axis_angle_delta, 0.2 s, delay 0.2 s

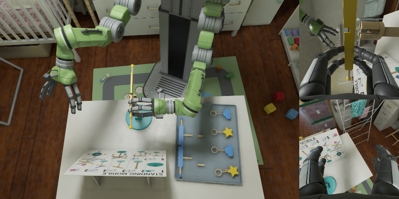R 727 -198 419, 71 0 -71, 0 -100 0, 126, tips 18 -74 147, 18 74 147, -18 74 147, -18 -74 147. L 605 35 304, 41 -91 0, 0 0 -100, 17, tips 19 17 146, 18 -17 146, -18 -16 146, -18 17 145. Base. Camera 872 306 1201, -34 -22 -91, -42 91 -7

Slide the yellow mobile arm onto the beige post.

right position: 0.0 0.0 0.0; thumb: 0.0 0.0 0.0; index: 0.0 0.0 0.0; middle: 0.0 0.0 0.0; ring: 0.0 0.0 0.0
left position: 0.0 0.1 -0.5; rotation: 0.91 -0.41 0.05 0.4; gripper: 0.3; thumb: 0.0 -2.6 -1.3; index: 0.0 3.6 -2.0; middle: 0.0 3.5 -1.9; ring: 0.0 -3.3 -1.8
base: 0.0 0.0 0.0
